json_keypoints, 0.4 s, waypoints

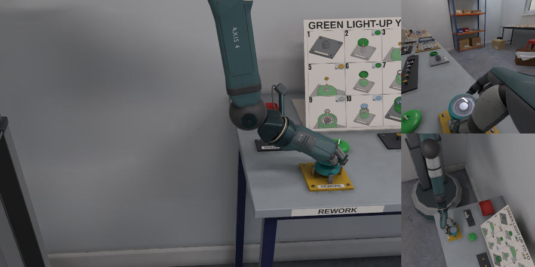R 672 -78 64, 56 41 -72, 60 -80 1, 34, tips 15 12 124, 15 79 125, 6 44 69. Camera 263 -808 627, 14 83 -53, 98 -17 -2
{"arm": {"points": [604.0, -127.3, 149.8, 655.5, -55.9, 63.8, 687.7, -99.3, 64.1], "thumb": [15.1, 12.1, 124.3], "index": [15.0, 78.6, 125.4], "middle": [6.4, 43.7, 68.6]}}

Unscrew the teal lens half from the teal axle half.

{"arm": {"points": [642.5, -114.8, 174.5, 658.6, -64.3, 65.0, 689.5, -88.8, 65.4], "thumb": [15.5, 18.3, 123.4], "index": [16.1, 71.7, 125.1], "middle": [6.3, 43.7, 65.2]}}
